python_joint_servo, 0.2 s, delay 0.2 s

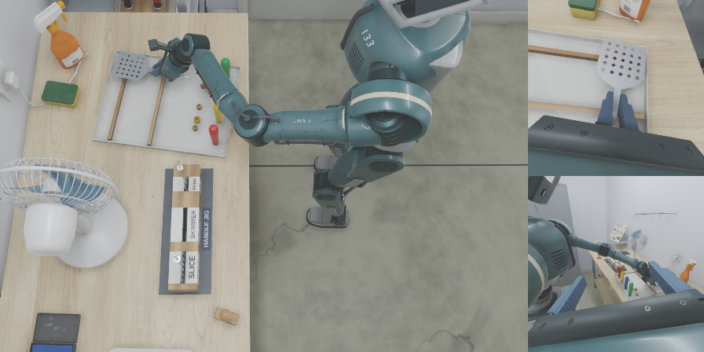R joints -6 45 53 127 -40 85 -49, 275 -287 1283, 27 96 -7, 93 -25 27, 110. L joints 69 6 -84 58 -146 61 60, 673 26 945, 64 1 -76, -4 -100 -5, 11. Torso joints 487. Base. Camera 267 732 2235, 3 -32 -95, -99 -17 3
right.servo_j([-0.107, 0.793, 0.928, 2.214, -0.704, 1.492, -0.859])
right.gripper.move(0.110)
left.servo_j([1.200, 0.111, -1.459, 1.009, -2.551, 1.057, 1.056])
left.gripper.move(0.011)
torso.move(0.487)
base.move(0.000, 0.000, 0.000)

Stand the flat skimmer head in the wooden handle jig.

right.servo_j([-0.107, 0.793, 0.929, 2.215, -0.704, 1.492, -0.859])
left.servo_j([1.269, 0.268, -1.499, 1.264, -2.467, 1.121, 0.821])
left.gripper.move(0.000)
